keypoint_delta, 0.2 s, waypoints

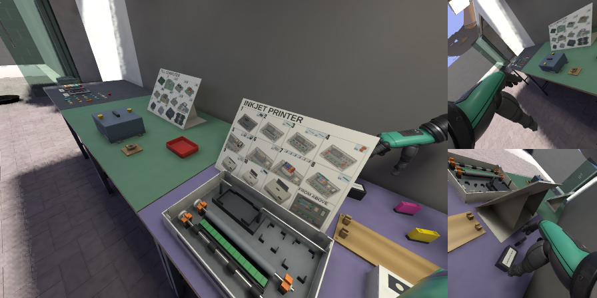R 492 291 380, -11 99 1, -94 -10 32, 92, tips 15 -7 124, 24 100 125, 6 101 125, -10 41 66, -21 39 59. L -520 65 205, -12 94 32, 32 34 -89, 96, tips 15 12 123, 21 -106 124, 4 -106 125, -13 -107 122, -28 -104 102. Base. Camera 439, 3 56 83, 100 -6 0

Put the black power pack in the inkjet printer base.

R498572519500501491502501519t500500500i500499500m500500500r500500499l500500500 L499499499502501501503501501 B499500500
